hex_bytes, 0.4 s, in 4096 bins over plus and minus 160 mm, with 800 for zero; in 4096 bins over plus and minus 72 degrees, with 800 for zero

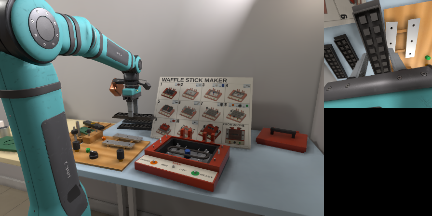R -141 249 923, -1 100 0, -26 0 -97, 50. Camera 368, -1 24 97, 100 2 0

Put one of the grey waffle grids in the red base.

C2FA5D7F380480686BC57
